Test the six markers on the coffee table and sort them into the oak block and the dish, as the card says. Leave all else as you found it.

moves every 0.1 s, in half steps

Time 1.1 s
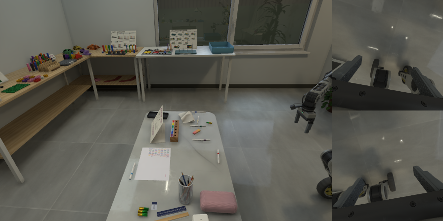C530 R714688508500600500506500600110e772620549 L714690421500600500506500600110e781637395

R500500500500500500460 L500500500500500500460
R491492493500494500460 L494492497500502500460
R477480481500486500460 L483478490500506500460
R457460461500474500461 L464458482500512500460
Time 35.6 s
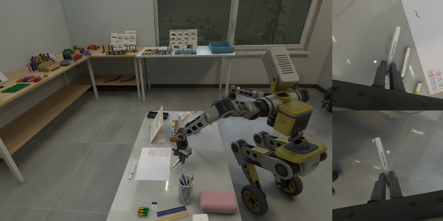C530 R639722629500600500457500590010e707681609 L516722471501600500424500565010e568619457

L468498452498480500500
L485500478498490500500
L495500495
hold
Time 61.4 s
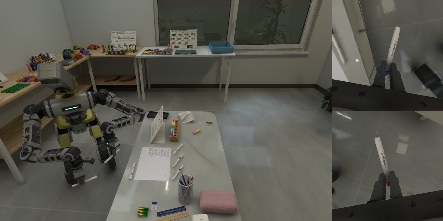C530 R376722437500600500551500414010e303681453 L408716487500600500411500545010e444675545

B526502576
B526502574
B524502570
B522501564
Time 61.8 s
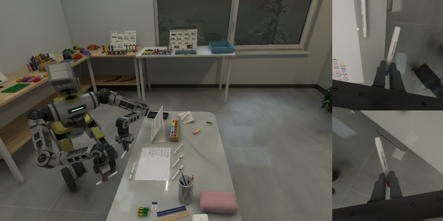C530 R403722442500600500567500426010e332681442 L425716497500600500404500527010e449675563

B519501555
B516501546
R498500500 B512501535
L498500498 B508500524
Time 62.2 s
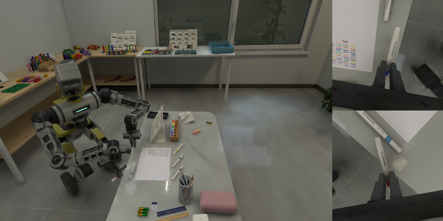C530 R422722448500600500577500436010e352681438 L436716506500600500401500512010e450675575

R498500498 B504500511
L500500498
hold
hold
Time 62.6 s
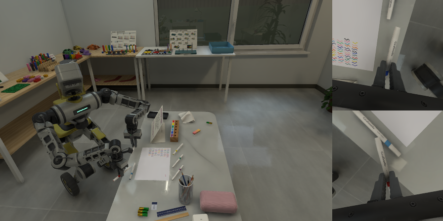C530 R424722449500600500578500438010e354681438 L437716507500600500401500511010e450675576

hold
L502512502
L503526506
L505544509
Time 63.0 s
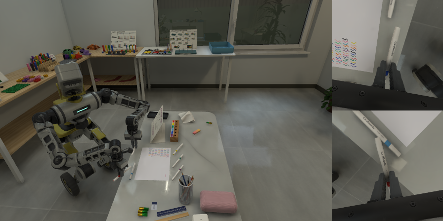C530 R424722449500600500578500438010e354681438 L437720508500600500401500511010e450676577

L507558511500498500500
L507558511
L505546509
L503530506
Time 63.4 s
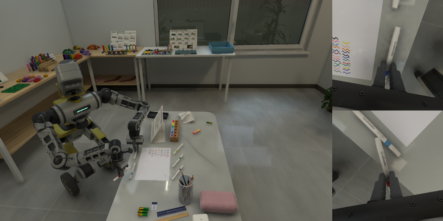C530 R424722449500600500578500438010e354681438 L439731510500600500400500510010e448680581

L502514500500500500512
L502504500
hold
hold
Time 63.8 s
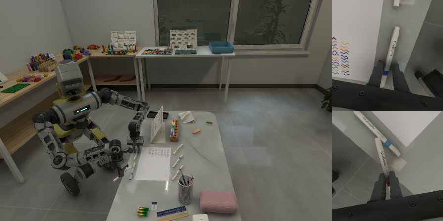C530 R424722449500600500578500438010e354681438 L439732510500600500400500510022e448680581

L500498500
L500488500
L500476500500500498500
R506498503502506500500 L500460498496500497500
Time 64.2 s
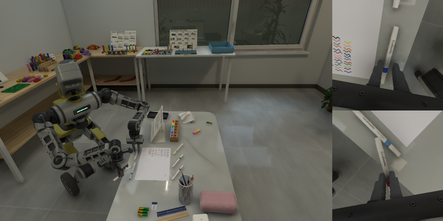C530 R424722449500600500578500438010e354681438 L439730510500600500400500510022e448679581

R513496508506516497500 L501448492491498493507
R531490520511534493500 L504452485480498484500
R548486532517552490500 L509462477469498476500
R559482539523568491500 L510470470462496470500
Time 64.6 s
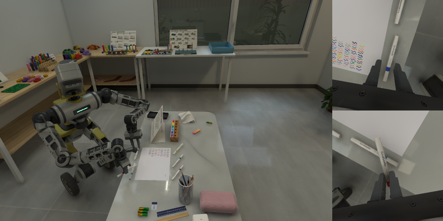C530 R433720454506599509555504417010e358681441 L440719506515597482402516506029e449676584

R563480541529576492500 L510474467456496467500
R559480541532576496500 L510478467453496465500
R555480538534574498500 L510476469454496467500
R551478536536574502500 L510474469454498467500
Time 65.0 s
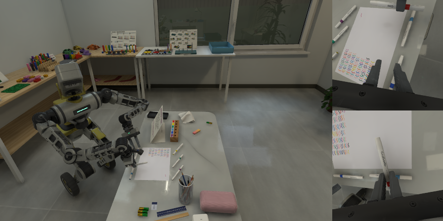C530 R445715463519594527502527404010e364681449 L443713499538579452409540493029e446679592

R545478535539572505500 L510474470453498465500
R540478533541572509500 L510472470453496465500
R538478532544570511500 L510468470451496466500e478526519
R532476528546566512500 L508468471452498468500
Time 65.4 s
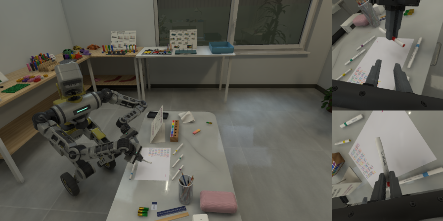C530 R453711469530587540458550424010e368682455 L444708493554550433420555476029e442684597

R525478525544560515500 L507470475456500469500
R518484518534546512500 L502476484467500476500
R511490511523528509500 L501484490480500484500
R505494505513514504500 L501492496489500491500
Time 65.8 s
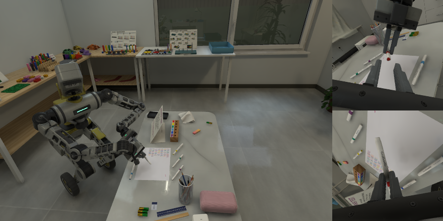C530 R457707473538578550432560459010e368684458 L445703489561522424430560462029e437690598

hold
R500500500
hold
L502500498
L505500493
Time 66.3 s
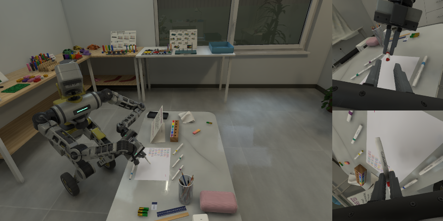C530 R457707474539577551431561461010e368684458 L445703489561520423431561461029e437690599

L509502489
L516506480
L523508471
L526508467
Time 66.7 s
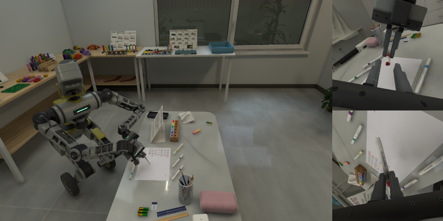C530 R457707474539577551431561461010e368684458 L450704484561520423431561461029e437691595

L524508469
L519506477502500502500
L512504486
L507502491500500500500
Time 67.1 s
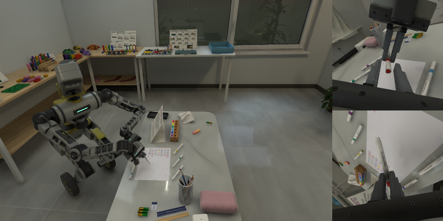C530 R457707474539577551431561461010e368684458 L453705479561521424431561461029e438692591

L505502493500500500471
R500500500498498500500 L503500496
hold
R498500500500500500500
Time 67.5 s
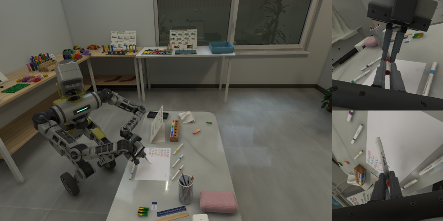C530 R458707474538577551431560460010e368684458 L454706478561521424431560461011e438692590

R500502500 L500500500
R502502498 L499500504
R505502493 L495498507
R512504482 L488496514e501494510
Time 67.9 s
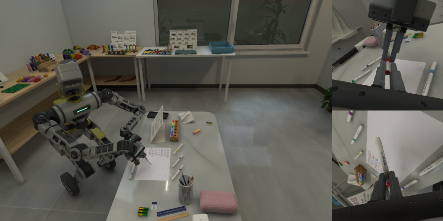C530 R458707473538577551431560460010e368683458 L454706479561521424431560461011e438692591

R515506478498500498500 L482496520e502492516
R516506482495496493500 L488500520501502506500
R516506486488490483500 L494508515502502514500
R513510492476480467500 L505522509505506526500
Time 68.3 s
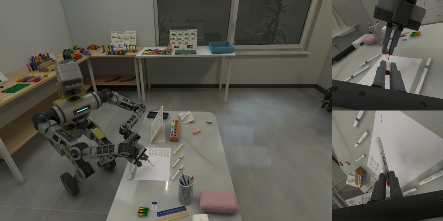C530 R462709469543577548439563452010e370681458 L451706483558526423426555463011e439690594

R510514499464470452500 L516536502509510537500
R509518505455466443500e454556490 L524544499512510547500
R507520507450464442500e450554490 L524546499514508551500
R505522507447466446500 L524548499516508550500
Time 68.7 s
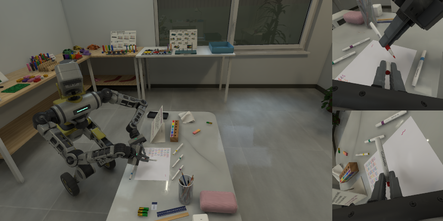C530 R463713470563569536482557420010e361692456 L456716483540550423409529472011e443682596

R505524507444470451500 L522550499516506548500
R505526507444474457500 L520550500515504542500
R505530505451478464500 L516550502515502536500
R504532503467484476500 L510544501509500525500
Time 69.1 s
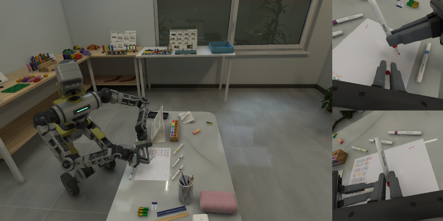C530 R464718471576560524510526404010e352700456 L460726483522566428403506476011e447676593

R502530500482492488500 L504536501506500513500
R502524500 L500526502503500506500
R504518500 L500514500
R504510501500500500500 L500510500
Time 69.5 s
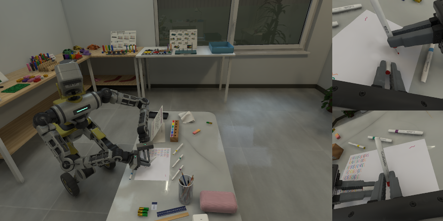C530 R465723472578558522515518403010e351701457 L461731483518568429403500476011e447676592

R502506500
hold
L500510502502500502500
hold
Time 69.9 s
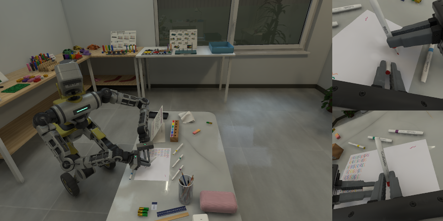C530 R465723472578558522515517403010e351701457 L461731483517568429403500477011e447676592

hold
R495504493
R491504489
R494504485
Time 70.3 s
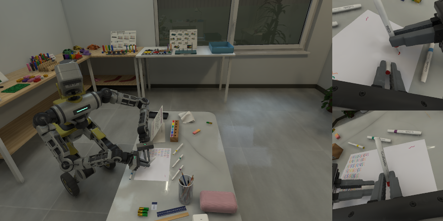C530 R464723470579558522515518403010e350702456 L461731483517568429403500477011e447676592

R504504485
R510504483
R508502485
R500502486
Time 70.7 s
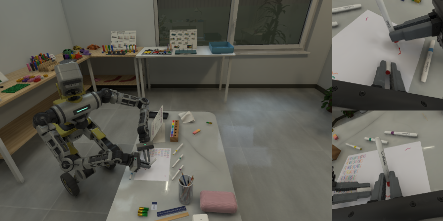C530 R466723467578558522515517403010e351700455 L461731483517568429403500477011e447676592

R492502487
R488502487
R488502487
R496502486
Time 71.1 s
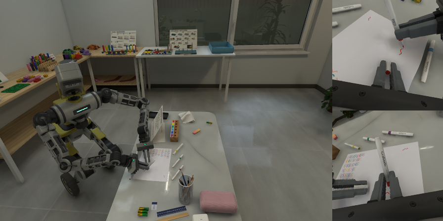C530 R464723464578558522515518403010e349701453 L461731483517568429403500477011e447676592

R504502487
R510502485
R510502485
R502502486
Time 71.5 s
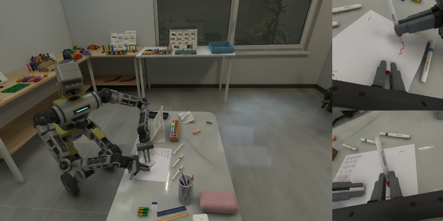C530 R465723462578558522515518403010e350699453 L461731483517568429403500477011e447676592

R495500489
R493494493 L498504502
R496486499504502501500 L498494502502500498500
R497472504515506508500 L494474501497500490500
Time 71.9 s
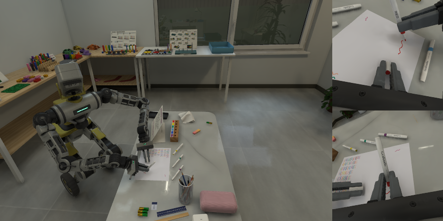C530 R464722460578559523513520403010e350699452 L460729483518568429403501477011e447676592

R497462508527510519500 L492456499491498479500
R496462515544520533500 L484450500488498465500
R496468519558528545500 L478446499484496456500
R496472521561532551500 L476444501484494452500e481530512
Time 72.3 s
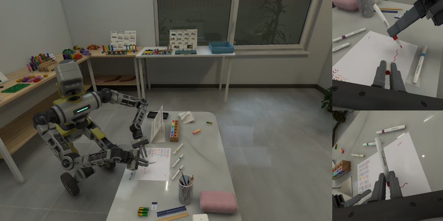C530 R463715463567567532492549413010e356694452 L457720483533556425406521474011e444680596

R496474521557534555500 L476444501484494450500
R496478519553536558500 L476448499486492449500
R494480519547534557500 L478452501486490451500
R492486519536530548500 L484462498489490459500
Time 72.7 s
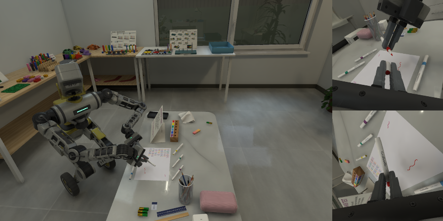C530 R462709468545576547443565449010e367683455 L451707483556529423423553464011e440687596

R492488517525522537500 L491472495492492471500
R492492515513512521500 L499486492498496482500
R493496511505504507500 L503498492
L503502494500500498500
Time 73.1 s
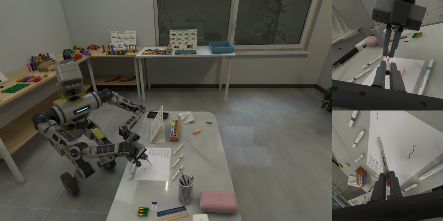C530 R460708470538577551431560460010e370679457 L451705482561521424431561461011e438691593

R498500500
L500500500
hold
hold
R498500502500502500500 L502500498
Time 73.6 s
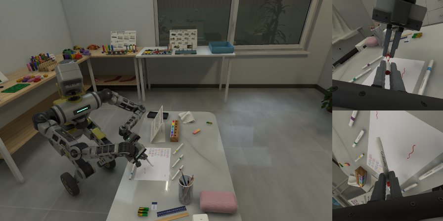C530 R460708470538577551431560460010e370680457 L451705482561520424431561461011e438691593

R497498504 L503502496
R493498509 L507502491
R491498511 L509502489
R490498513 L511504489
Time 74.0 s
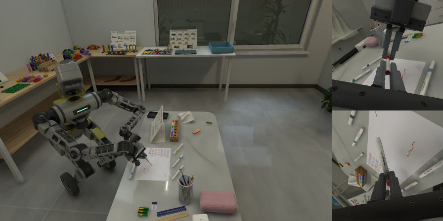C530 R459707472539577550431560461010e368682457 L453705480561520424431561461011e438692591

R490498513 L511504489
R491498511 L509504489
R491498509500500500500 L509502489
R492496515 L511502491
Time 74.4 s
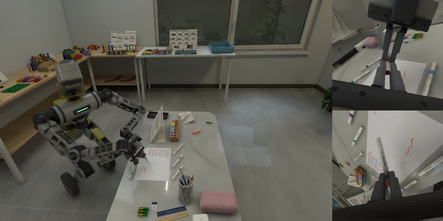C530 R457707473540578549430560461010e367685457 L453706478561520423430560461011e438692590

R492496517 L513502490
R492498519e498500496
Re498500498
R498498512 L508500499
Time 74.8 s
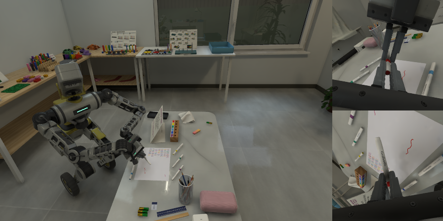C530 R457707473541578548430560461010e366685456 L453706478560520423430560461011e438692590

R501500508 L504500503
R502500502 L502500502
hold
R500500500500500500500
